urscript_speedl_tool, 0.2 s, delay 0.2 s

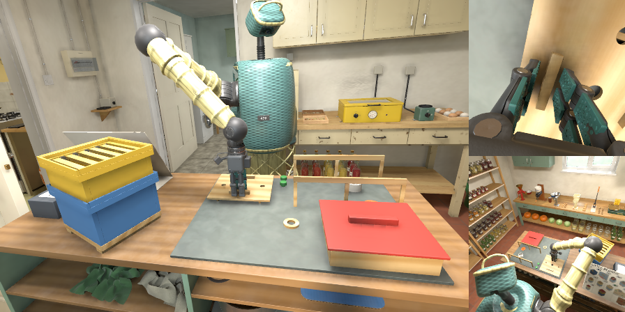R -13 448 874, 0 100 0, 21 0 98, 30. Base. Camera 497, -2 34 94, 100 7 0

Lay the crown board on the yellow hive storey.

speedl(in_tool([0.002, -0.001, 0.007, 0.00, 0.00, 0.00]), a=5)
rq_move(240)
set_base([0.000, 0.000, 0.00])
